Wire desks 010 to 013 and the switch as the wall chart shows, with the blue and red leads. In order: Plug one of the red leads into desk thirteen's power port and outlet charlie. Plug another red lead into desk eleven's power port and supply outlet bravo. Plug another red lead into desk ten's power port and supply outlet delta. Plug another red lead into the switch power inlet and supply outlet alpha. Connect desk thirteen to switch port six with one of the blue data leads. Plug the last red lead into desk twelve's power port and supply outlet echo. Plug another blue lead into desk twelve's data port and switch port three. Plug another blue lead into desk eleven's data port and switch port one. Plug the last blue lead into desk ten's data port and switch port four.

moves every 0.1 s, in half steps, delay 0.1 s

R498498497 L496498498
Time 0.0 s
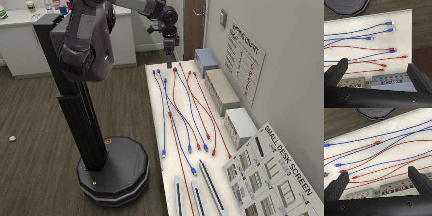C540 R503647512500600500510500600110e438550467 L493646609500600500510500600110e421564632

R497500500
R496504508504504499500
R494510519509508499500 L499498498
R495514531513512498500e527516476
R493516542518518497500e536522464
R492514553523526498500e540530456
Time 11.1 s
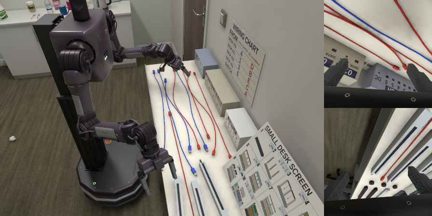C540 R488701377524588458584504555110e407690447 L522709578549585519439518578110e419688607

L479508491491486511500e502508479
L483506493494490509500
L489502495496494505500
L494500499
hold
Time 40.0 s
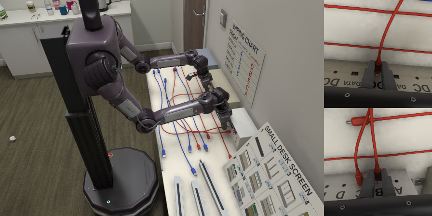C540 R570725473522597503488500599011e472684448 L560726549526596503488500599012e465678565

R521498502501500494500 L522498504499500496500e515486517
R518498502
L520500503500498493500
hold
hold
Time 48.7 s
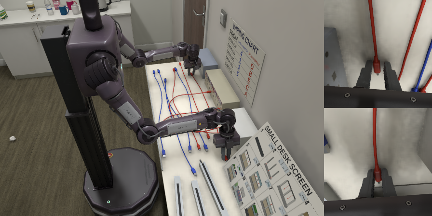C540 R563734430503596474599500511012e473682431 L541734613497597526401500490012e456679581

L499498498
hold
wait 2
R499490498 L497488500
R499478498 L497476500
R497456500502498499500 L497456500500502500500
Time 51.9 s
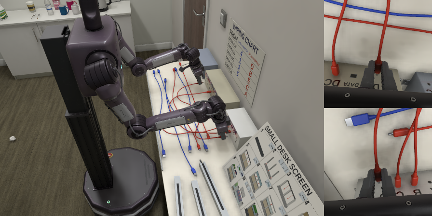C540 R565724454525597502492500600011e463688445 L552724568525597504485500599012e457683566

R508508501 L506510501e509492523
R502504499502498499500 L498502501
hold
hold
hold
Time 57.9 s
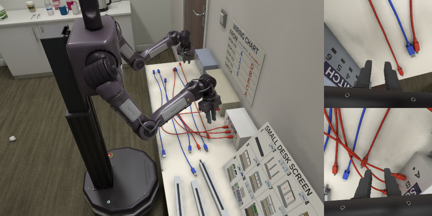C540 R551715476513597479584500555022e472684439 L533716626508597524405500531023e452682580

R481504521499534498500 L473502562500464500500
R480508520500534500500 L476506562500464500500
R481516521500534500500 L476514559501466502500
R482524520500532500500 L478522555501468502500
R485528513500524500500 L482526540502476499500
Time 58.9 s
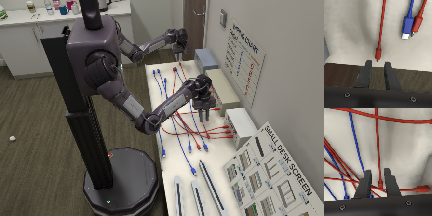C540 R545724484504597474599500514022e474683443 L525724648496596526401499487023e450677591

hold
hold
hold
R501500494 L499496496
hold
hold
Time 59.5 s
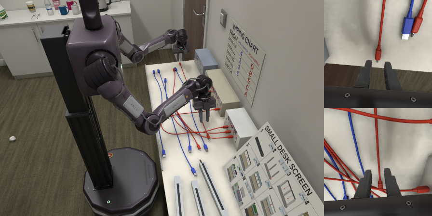C540 R545724484504597474599500514022e474683443 L525724648496596526401499487023e450677591

hold
L499502498
L499506498
L499516498
L498528497
L496534498499502498500
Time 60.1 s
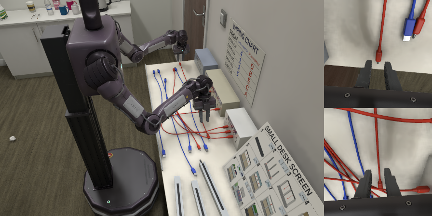C540 R545724484504597474599500514022e474683443 L525727648496596526401499487023e449677592

L497532500
L499520498
L498508497
L498502497
hold
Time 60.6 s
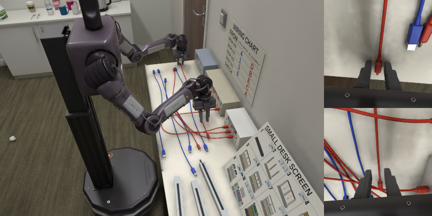C540 R545724484504597474599500514022e474683443 L525734648497597525401500488023e448677592

hold
L499496498500500500477
hold
hold
hold
hold
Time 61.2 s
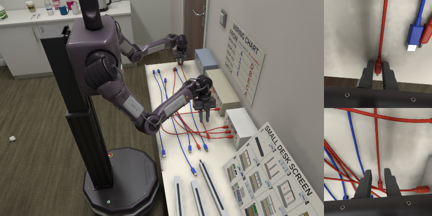C540 R545724484504597474599500514022e474683443 L525734648497597525401500488012e448677592

hold
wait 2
L498486497
L496474501
L494452512500504500500
L488438528500508500500
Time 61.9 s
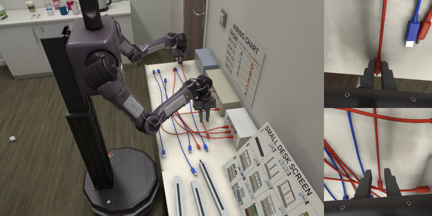C540 R545724484504597474599500514022e474683443 L524728650497597525401500489012e449677592

L478448555502516499500e507478530
L472468577502524499500e502468543
L475484565500520500500
L485492538500512500500
L492496513
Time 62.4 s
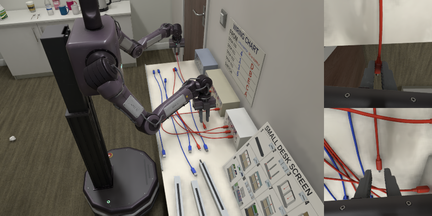C540 R545724484504596474599500514022e474683443 L519721665501597526400500505012e449671599

hold
R498498497
hold
hold
hold
R501502502
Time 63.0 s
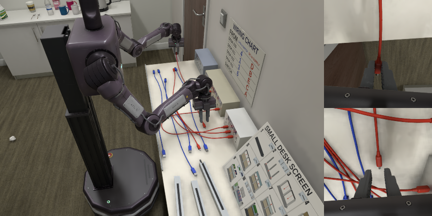C540 R545724484504597474599500514022e474683443 L519721666502597526400500505012e448671600

R502508506500502500500
R501518504
R500528500
R499534498
R496534498
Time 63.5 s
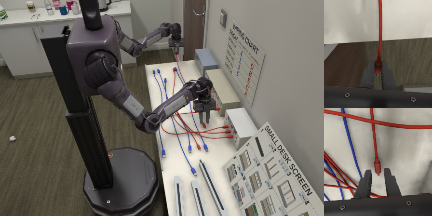C540 R546730485503596474599500514022e473683445 L519721666502597526400500505012e448671600

R498524497
R499510498502500499500
R499502498
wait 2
R499500498500500500477
hold
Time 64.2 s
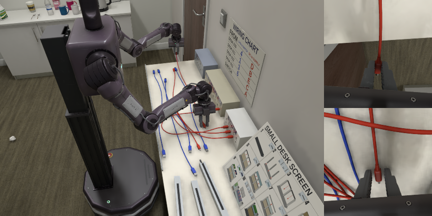C540 R546734485503597474599500513022e472684446 L519721666502597526400500505012e448671600

hold
hold
hold
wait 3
R497490500 L498478497
R496478501 L499462496
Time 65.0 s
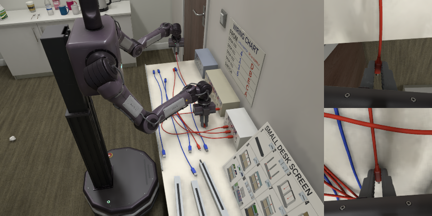C540 R546734485503597474599500513011e472683446 L519720666501597526400500505012e449671599

R498456501500498500500 L500468490500502500500
R501438502500494500500 L503484483500506500500
R506432501500484500500 L510494470500514500500
R508436501500476500500 L516498457500522500500
R512456499501470502500 L520498449500528500500
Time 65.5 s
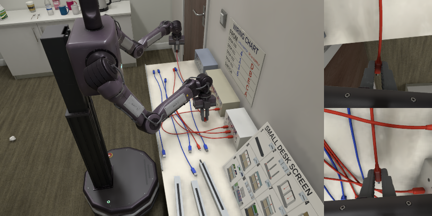C540 R547720486506597475597500522011e476681443 L521715661504597526401500513012e450674596

R511478495501466502500 L520498446500530500500
R511492495502464499500 L521496448500532500500
R513498493502464499500 L522496449500532500500
R514500492500464500500 L524498448500532500500
R513500493500464500500 L523498446500532500500
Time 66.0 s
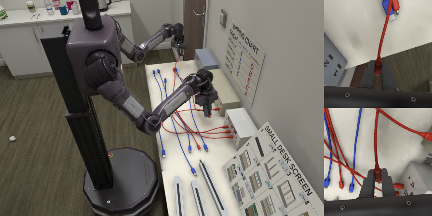C540 R551715485513597479585500553011e474683442 L527715647511597524409500542012e452677589

R513498493502464499500 L521498448500532500500
R513498493503466500500 L522496449500532500500
R513498493501466502500 L522496449500532500500
R513500493500464500500 L522498449500532500500
R513498493500464500500 L521498448500532500500
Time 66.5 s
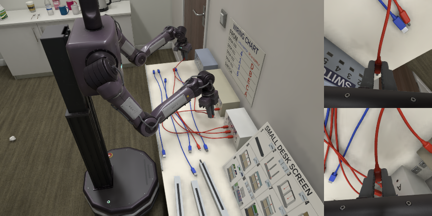C540 R555715484519597485562500579011e470684443 L534715633517597519427500568012e455679582

R513498493500464500500 L521498448500532500500
R513498493500464500500 L521498450500532500500
R513500493500464500500 L522498449498532501500
R513498493502464499500 L522496449498532501500
R514500492502466499500 L521498448500532500500
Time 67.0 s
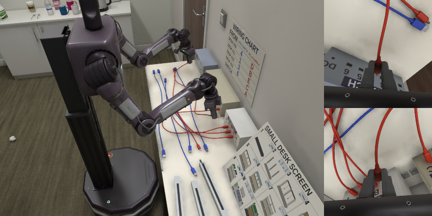C540 R559715482523597493530500595011e468686446 L541715619522597512451500587012e459679576

R513504493502466499500 L520502449500532500500e505502484
R511510495500464500500 L520508449500532500500e503502490
R510520493498466501500 L521520450500530497500
R511530495498470501500 L520530456499528498500
R508534494500478500500 L511534467500520500500
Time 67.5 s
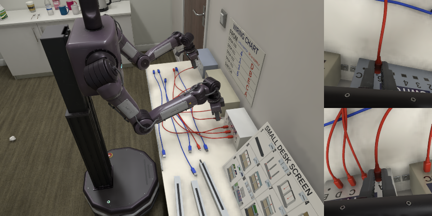C540 R563719481523597501497500600011e467686449 L547719606525597505480500598012e459679575

R504532495500486500500 L506530481500512500500
R500522497 L502520489
R499510498 L499508496
hold
hold
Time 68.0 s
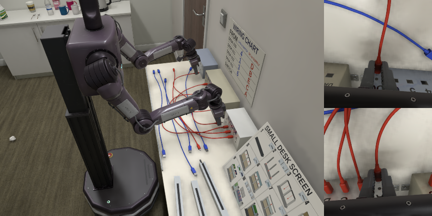C540 R564726481523597502488500599011e467686449 L549726602525597503487500599012e457680578

hold
R503498498501500502500 L503498500502502499500
R510496500 L508498501
R517496503 L517498503
R523500501 L523496501
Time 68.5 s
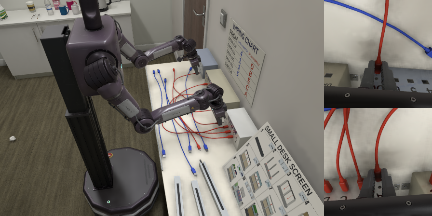C540 R566725481522597503488500599011e469685450 L551726603526597503488500599012e458678579

R526498501 L526496501500500497500
R526498501500500497500 L526496501
R527498503501500494500 L527498503501500494500
R524500502501500492500 L521498502500498493500
L518498502500498493500
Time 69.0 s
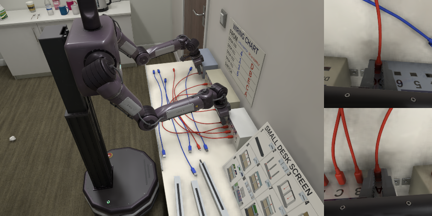C540 R570725481523597503488500599011e474682450 L555726603526596503489500599012e461676581

R516498501
hold
hold
R510498500502500499500 L513498501
R504498499500500500500 L507498500500498497500
R499498498500500500500 L502498499
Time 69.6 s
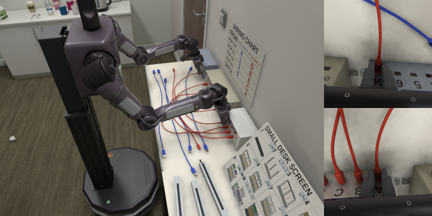C540 R570725481523597503488500599011e473682450 L555726603526597503489500599012e461676581

R496498498501500502500 L496498498500500500500
hold
hold
L499498498
R500500497500500500511 L500498497500500500511
hold
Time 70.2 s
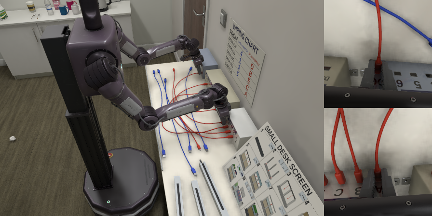C540 R570725481522597503488500599011e473683451 L555726603525597503489500599012e461676581

hold
hold
hold
R499498498
L496496498
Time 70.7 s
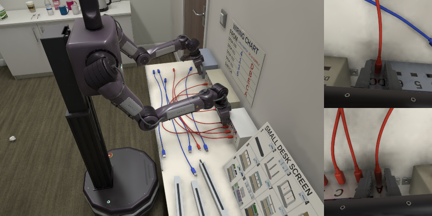C540 R570726481522598503488500599022e473683450 L555726603525597503489500599023e460676581

R492488499 L493486497
R485478496 L488476497
R476462495500502500500 L480458497500498500500
R470450492500504500500 L475448496500496500500
R473462487500512497500 L480458502499492498500
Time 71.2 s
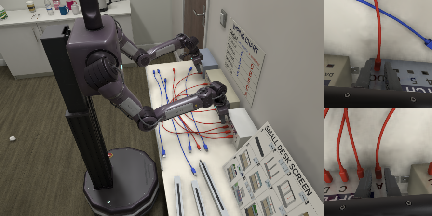C540 R567719481522597503488500599022e470684451 L552719603526597503488500599023e462678575

R480482482501520494503 L484478509499486498500e503506480
R481494477502528496500 L489490515498480501500e496506495
R480498472502534496500 L490496520497476500500
R480498470502536499500 L491498521497474500500
R479500471500536500500 L490498520497474500500
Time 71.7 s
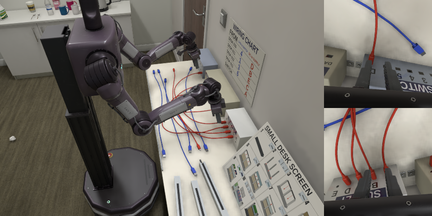C540 R561715475526597498513499599025e465687445 L549715607526597506470502596023e461679572

R480500472500536500500 L491498521497476500500
R480500470500536503500 L491498521498476497500
R482498471501536504500 L491496521498474497500
R480498472500536503500 L490496520497474500500
R479500471498538501500 L490498520497474500500
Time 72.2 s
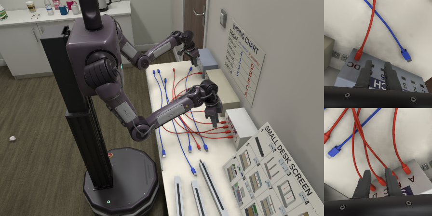C540 R556715468522597490547499588025e464687438 L547715613525596509448505585023e459680574

R479500471498538501500 L491498521498474497500
R479498471500536500500 L491498521498476497500
R480498472500536500500 L491496521498476497500
R479500471500536500500 L491496521498474497500
R479498471499536498500 L491498521499474498500
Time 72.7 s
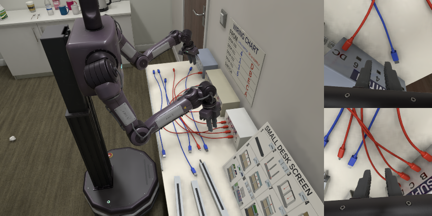C540 R551715460516597482575500566025e463687432 L545715620524596512429509570023e457681576

R479498471499536498500 L490498520499476498500
R480500472500536500500 L490498520498474497500
R480504472500536500500 L491502521499474496500
R480510472498534501500e496500491 L491508521499476496500
R480518472498534501500 L491516521499476498500
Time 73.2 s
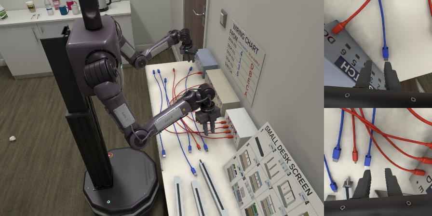C540 R545716452510597477593500536025e462686426 L542716626523596517414512550023e454681579

R481524474500532500500 L491524519499478498500
R486528481500524500500 L494528512500484497500
R491528487500514500500 L495526506500490497500
R495520494 L497518502
R499510498 L499508498
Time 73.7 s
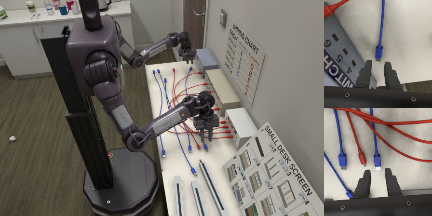C540 R542723447504597475599500515025e459687425 L541723630522596520408514536023e450682582

L499502498500500500500
R499500498
hold
hold
R499502498 L499500498500502500500
R499508498 L500506497
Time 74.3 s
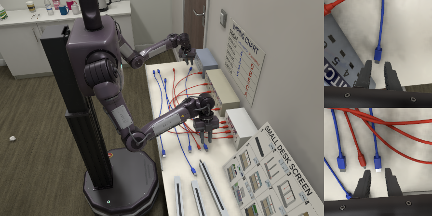C540 R542724447504597475599500515025e459687425 L541724630522596519408514536023e450682582

R499520498 L500516497
R497530500 L500526497
R497534500 L503532498
R497532500 L502530496
R499522498 L494520499503502508500
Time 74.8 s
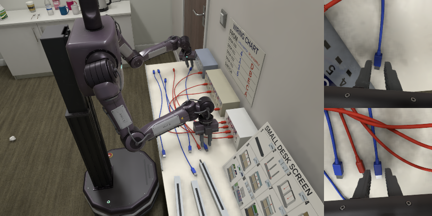C540 R542731447504597475599500515025e458688426 L542731630522596519408514536023e449681584

R499512498 L485512503506500515500
L484504505506500515500
L484502502507500513500
L490498503504500509500
hold
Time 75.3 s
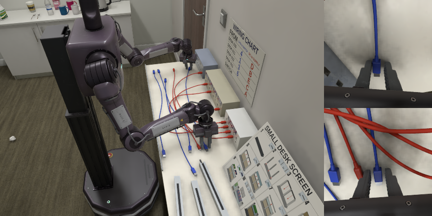C540 R542734447504597475599500515025e457688427 L539734631510597524407501537023e450679586

hold
R499498498499500498474 L498498497500500500477
hold
hold
hold
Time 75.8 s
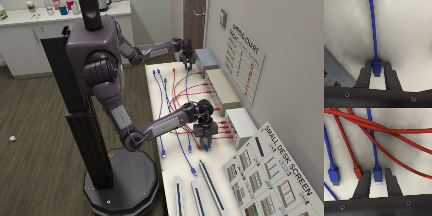C540 R542734447504596474599500515025e457688426 L539734631509597524407500537023e451679586

hold
hold
hold
hold
R497490500 L499488498
R497478500 L499476498
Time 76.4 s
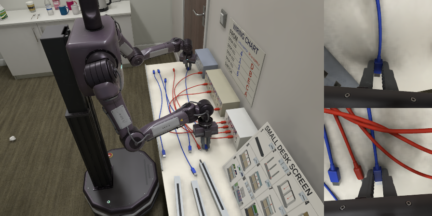C540 R542734447504597474599500515013e457688426 L539734631509597524407500537014e451679586

R493456497500498500500 L499454498502502499500
R486436498500494500500 L498434497502506499500
R469430495500484500500 L496428495500512500500
R451438494501474502500 L498436494500518500500
R439460495501468502500 L499458496500522500500
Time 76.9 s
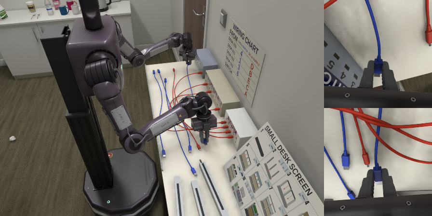C540 R537719447507597475597499524013e454687421 L539719630511597524410500543014e453680583

R435482495498464501500 L499480496500524500500
R436494494498462501500 L498492497500526500500
R443498497500464500500 L499496496500526500500
R460500507500464500500 L499498496501526502500e508494504
R475500520498462501500 L500498493503526500500
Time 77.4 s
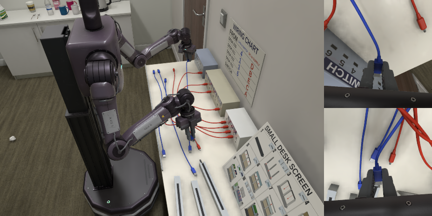C540 R521715447515597479583499555013e437688415 L539715629516597520423500564014e455680581

R486502542498462501500 L502498489502526499500
R490502561500464500500 L502500482500526500500
R491500573500464500500 L502498479500526500500
R490498581502462499500 L502498476500526500500
R488498583503462500500 L501498477500526500500
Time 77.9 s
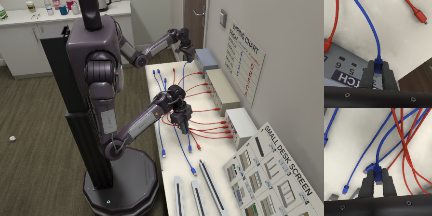C540 R518715462521596484558501581013e439689418 L540715625521596516441500581014e456681578

R490498581503464500500 L500498476500526500500
R491500580502464499500 L501498474500526500500
R497500581502464496500 L501498474500526500500
R517500584504464495500 L500498476500526500500
R536500587504464495500 L501498477500526500500
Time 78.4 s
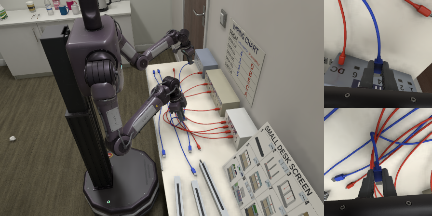C540 R517715486527596494526499596013e445691427 L541715618524596510463500593014e458681573

R553498587504464495500 L502498476500524500500
R565498583503466498500 L501496477500522500500
R572498576500468500500 L501496477500520500500
R576498568498474501500 L500498483500516500500
R580502549497484502500 L502502486500510500500
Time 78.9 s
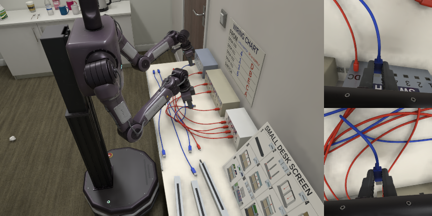C540 R534715509528596504494498600013e459689448 L541715613526596504484500599014e460680569

R581506530498492504500 L504506492500504500500
R581518516498498504500 L515518497500502500500
R575530508 L523528501
R556536502 L520534503
R533534498 L514532499
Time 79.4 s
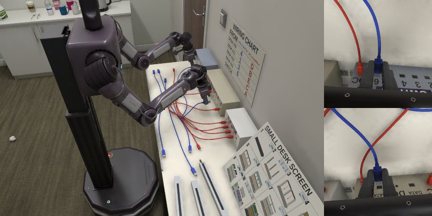C540 R556721517525597503488500599013e472681459 L546721612526597503488500599014e458680576

R515522497 L506520498
R504510495 L499508498
hold
hold
hold
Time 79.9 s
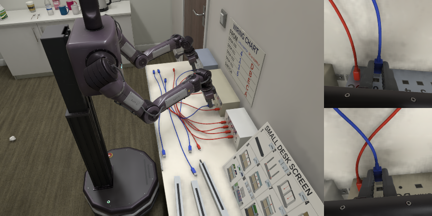C540 R559725517525597503488500599013e473681460 L547725612526596503488500599014e456680579

R502498499500500503500 L503498498
R504496499499500506500 L506498498
R512498499 L513498501
R520498500 L518498502
R521498502 L520496500
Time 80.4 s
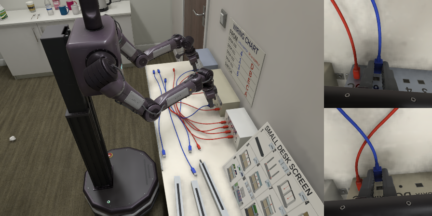C540 R561725517523597502488500599013e476678462 L550726612526596503488500599014e458678581

R520496500 L519496499
R514498499 L513498501
R512498499 L510498500500500500500
L507498500
hold
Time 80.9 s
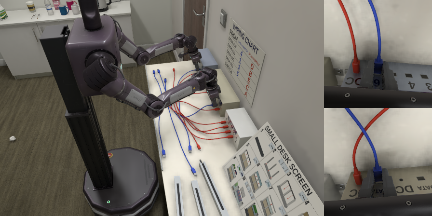C540 R565725518522598503488500599013e479676464 L553725613525597503488500599014e461676582

hold
R509498499 L507498500
R514498499500500497500 L513498501
R520498500501500494500 L520498500501500494500
R528498502503500490500 L526498501501500492500
